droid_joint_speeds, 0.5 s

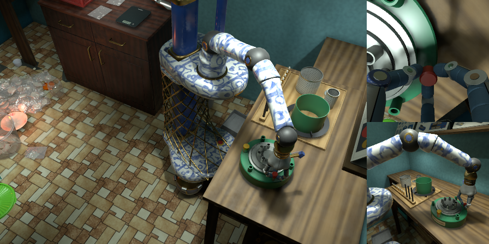R joints 9 62 -15 57 17 61 33, 657 -169 101, 3 1 -100, 54 -84 0, 17, tips 0 -16 146, 15 9 146, -15 8 146. Torso joints 587. Base. Camera 1014 -939 1340, -51 40 -76, 62 78 0

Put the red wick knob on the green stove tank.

[0.01, 0.02, 0.00, -0.04, 0.00, 0.04, 0.00, 0.85, 0.000, -0.030, 0.011, 0.035, 0.018, 0.017, -0.033, 0.018, 0.017, 0.000, 0.000, 0.000, 0.000]
